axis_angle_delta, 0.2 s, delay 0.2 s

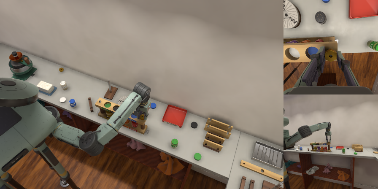R 608 -360 164, 0 0 -100, 20 -98 0, 30. Base. Camera 13 -867 1405, 46 39 -80, 64 -77 -1

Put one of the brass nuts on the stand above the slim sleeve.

position: 0.0 0.0 0.0; rotation: 0.00 0.00 -1.00 55.5; gripper: 2.5
base: 0.0 0.0 0.0
